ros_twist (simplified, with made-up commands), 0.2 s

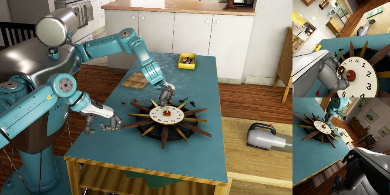R 500 -263 163, 0 0 -100, 91 42 0, 28, tips 16 17 107, 17 77 107, 6 44 74. L 666 101 93, 0 0 -100, -43 -90 0, 11, tips 18 -28 107, 18 -64 108, 6 -44 63. Base. Camera 772 -893 655, -18 87 -47, 98 21 1

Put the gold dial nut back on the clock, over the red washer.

right_twist: {linear: {x: 0.000, y: 0.000, z: 0.000}, angular: {x: 0.00, y: 0.00, z: 0.00}}
right_gripper: {position: 0.029}
right_thumb: {thumb_x: 0.000, thumb_y: 0.000, thumb_z: 0.000}
right_index: {index_x: 0.000, index_y: 0.000, index_z: 0.000}
right_middle: {middle_x: 0.000, middle_y: 0.000, middle_z: 0.000}
left_twist: {linear: {x: 0.000, y: -0.001, z: -0.021}, angular: {x: 0.00, y: 0.00, z: 0.00}}
left_gripper: {position: 0.000}
left_thumb: {thumb_x: 0.000, thumb_y: 0.000, thumb_z: 0.000}
left_index: {index_x: 0.000, index_y: 0.000, index_z: 0.000}
left_middle: {middle_x: 0.000, middle_y: 0.000, middle_z: 0.000}
cmd_vel: {linear: {x: 0.000, y: 0.000}, angular: {z: 0.00}}
